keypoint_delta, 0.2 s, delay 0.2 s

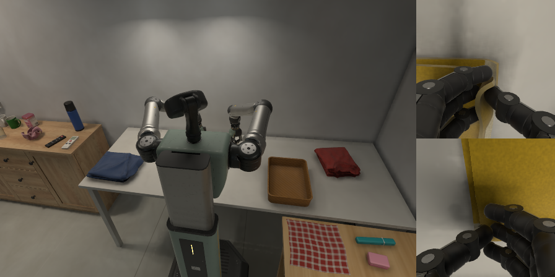R 133 1066 1419, 4 99 16, -99 2 14, 0, tips 0 -2 141, 23 8 145, 0 12 148, -23 3 145. L -119 1059 1467, 10 98 20, 15 -21 97, 3, tips 0 8 143, 23 -3 145, 0 -13 147, -23 -4 145. Base. Camera 1108, -4 58 81, 100 7 0

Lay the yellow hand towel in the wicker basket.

R500500502542499495459500506t500471503i500521501m500517499r500525502 L502500512507492538495509460t500524502i500474502m500484499r500475501 B500500500
